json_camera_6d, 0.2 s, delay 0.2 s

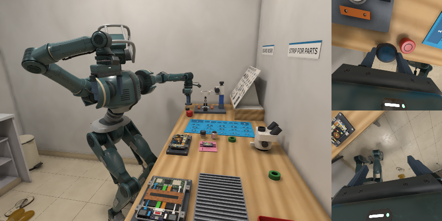R -231 -66 783, 5 96 29, -56 26 -79, 110. L 183 -63 1534, 5 95 29, -25 30 -92, 56. Base. Camera 484, -5 -96 -29
{"right": {"position": [-0.231, -0.066, 0.783], "rotation": [0.828, 0.125, -0.547, -0.560, 0.263, -0.786], "gripper": 0.110}, "left": {"position": [0.183, -0.063, 1.534], "rotation": [0.967, 0.030, -0.254, -0.251, 0.296, -0.922], "gripper": 0.056}, "base": [0.000, 0.000, 0.000]}

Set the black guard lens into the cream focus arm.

{"right": {"position": [-0.231, -0.066, 0.783], "rotation": [0.828, 0.125, -0.547, -0.560, 0.264, -0.786], "gripper": 0.110}, "left": {"position": [0.184, -0.098, 1.524], "rotation": [0.969, 0.028, -0.246, -0.243, 0.296, -0.924], "gripper": 0.047}, "base": [0.000, 0.000, 0.000]}
